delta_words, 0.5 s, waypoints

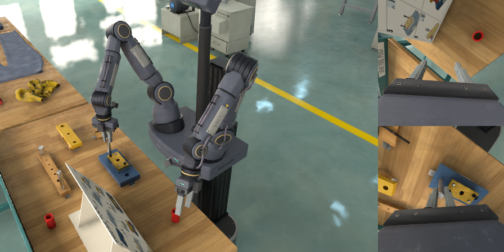R -367 960 1231, 0 100 2, 94 1 -33, 16. L -4 906 778, -17 91 -39, 41 42 81, 70. Base. Camera 1087, 1 58 81, 100 -2 0

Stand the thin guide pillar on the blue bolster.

R down 22 away 2 tipnear 1 close 15 L tipaway 0 B500500500
